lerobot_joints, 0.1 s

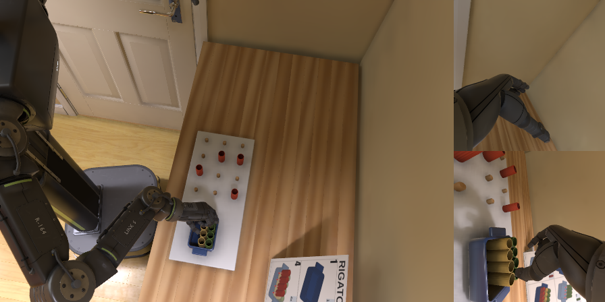R joints 44 64 -92 115 -14 -61 64, 463 -308 98, 32 -48 -82, 92 36 15, 30, tips 13 10 104, 13 69 106, 5 37 62, -9 34 54, -18 33 49. L joints 139 50 -120 138 -133 75 6, 506 136 530, 74 -57 -34, -54 -82 19, 81, tips 13 10 103, 18 -89 104, 3 -89 105, -11 -90 102, -24 -88 86. Torso joints 925. Camera 476 -567 1165, 6 42 -91, 100 -9 2
{"right_j1.pos": 44.2, "right_j2.pos": 64.5, "right_j3.pos": -91.6, "right_j4.pos": 115.0, "right_j5.pos": -13.8, "right_j6.pos": -61.2, "right_j7.pos": 64.0, "right_grip.pos": 37, "right_thumb_x.pos": 12.9, "right_thumb_y.pos": 10.2, "right_thumb_z.pos": 104.5, "right_index_x.pos": 13.1, "right_index_y.pos": 68.9, "right_index_z.pos": 105.7, "right_middle_x.pos": 5.2, "right_middle_y.pos": 36.5, "right_middle_z.pos": 61.7, "right_ring_x.pos": -8.6, "right_ring_y.pos": 33.7, "right_ring_z.pos": 54.3, "right_little_x.pos": -18.3, "right_little_y.pos": 32.8, "right_little_z.pos": 49.1, "left_j1.pos": 138.5, "left_j2.pos": 50.3, "left_j3.pos": -119.7, "left_j4.pos": 138.4, "left_j5.pos": -132.6, "left_j6.pos": 74.5, "left_j7.pos": 5.6, "left_grip.pos": 100, "left_thumb_x.pos": 12.7, "left_thumb_y.pos": 10.3, "left_thumb_z.pos": 103.3, "left_index_x.pos": 17.7, "left_index_y.pos": -89.0, "left_index_z.pos": 104.3, "left_middle_x.pos": 3.3, "left_middle_y.pos": -89.5, "left_middle_z.pos": 105.3, "left_ring_x.pos": -10.5, "left_ring_y.pos": -90.1, "left_ring_z.pos": 102.1, "left_little_x.pos": -23.6, "left_little_y.pos": -87.9, "left_little_z.pos": 85.7, "t1.pos": 924.7}

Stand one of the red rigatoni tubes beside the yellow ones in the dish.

{"right_j1.pos": 49.3, "right_j2.pos": 61.3, "right_j3.pos": -92.4, "right_j4.pos": 111.3, "right_j5.pos": -7.9, "right_j6.pos": -50.6, "right_j7.pos": 53.1, "right_grip.pos": 37, "right_thumb_x.pos": 13.0, "right_thumb_y.pos": 10.5, "right_thumb_z.pos": 104.5, "right_index_x.pos": 13.2, "right_index_y.pos": 68.5, "right_index_z.pos": 105.7, "right_middle_x.pos": 5.2, "right_middle_y.pos": 36.6, "right_middle_z.pos": 61.9, "right_ring_x.pos": -8.6, "right_ring_y.pos": 33.6, "right_ring_z.pos": 54.9, "right_little_x.pos": -18.1, "right_little_y.pos": 32.9, "right_little_z.pos": 49.2, "left_j1.pos": 138.5, "left_j2.pos": 50.3, "left_j3.pos": -119.7, "left_j4.pos": 138.4, "left_j5.pos": -132.6, "left_j6.pos": 74.5, "left_j7.pos": 5.6, "left_grip.pos": 100, "left_thumb_x.pos": 12.7, "left_thumb_y.pos": 10.3, "left_thumb_z.pos": 103.3, "left_index_x.pos": 17.7, "left_index_y.pos": -89.0, "left_index_z.pos": 104.3, "left_middle_x.pos": 3.3, "left_middle_y.pos": -89.5, "left_middle_z.pos": 105.3, "left_ring_x.pos": -10.5, "left_ring_y.pos": -90.1, "left_ring_z.pos": 102.1, "left_little_x.pos": -23.6, "left_little_y.pos": -87.9, "left_little_z.pos": 85.7, "t1.pos": 924.7}
